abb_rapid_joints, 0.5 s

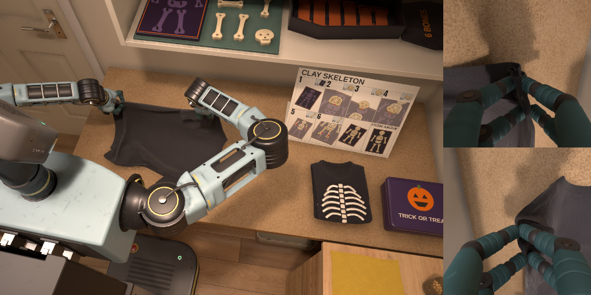R joints 89 48 -109 102 -117 58 64, 555 -206 195, 40 0 -92, -92 0 -40, 0, tips 18 -3 130, 19 8 131, -19 20 129, -19 5 127. L joints 69 40 -96 95 -132 61 68, 545 157 123, 40 0 -92, 92 0 40, 0, tips 18 9 132, 19 -7 132, -19 5 127, -19 21 129. Torso joints 823. Base. Camera -107 -388 1164, 47 9 -88, 19 -98 0
T_ROB_R: MoveAbsJ [89.3,48.4,-108.8,101.8,-117.2,58.5,63.7], vmax, fine, tool0;
T_ROB_R: g_MoveTo 0.0;
T_ROB_R: Set_thumb [17.8,-2.8,130.1];
T_ROB_R: Set_index [18.6,7.8,131.0];
T_ROB_R: Set_middle [-18.6,19.7,128.9];
T_ROB_R: Set_ring [-18.6,4.9,126.7];
T_ROB_L: MoveAbsJ [69.3,39.9,-96.4,95.3,-131.7,61.5,68.2], vmax, fine, tool0;
T_ROB_L: g_MoveTo 0.0;
T_ROB_L: Set_thumb [18.4,8.6,131.6];
T_ROB_L: Set_index [18.6,-7.4,131.8];
T_ROB_L: Set_middle [-18.6,4.8,127.1];
T_ROB_L: Set_ring [-18.6,21.2,129.5];
Set_torso [822.6];
Set_base [0.0,0.0,0.0];

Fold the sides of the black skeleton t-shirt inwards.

T_ROB_R: MoveAbsJ [88.7,48.1,-109.0,101.5,-119.0,57.6,64.7], vmax, fine, tool0;
T_ROB_R: Set_thumb [18.4,25.5,109.3];
T_ROB_R: Set_index [18.6,-33.6,95.7];
T_ROB_R: Set_middle [-18.6,-16.0,107.7];
T_ROB_R: Set_ring [-18.6,34.5,98.6];
T_ROB_L: MoveAbsJ [68.7,39.6,-96.5,94.6,-133.2,60.6,68.9], vmax, fine, tool0;
T_ROB_L: Set_thumb [18.5,-22.8,110.1];
T_ROB_L: Set_index [18.6,35.6,95.3];
T_ROB_L: Set_middle [-18.6,35.2,98.4];
T_ROB_L: Set_ring [-18.6,-17.5,106.8];
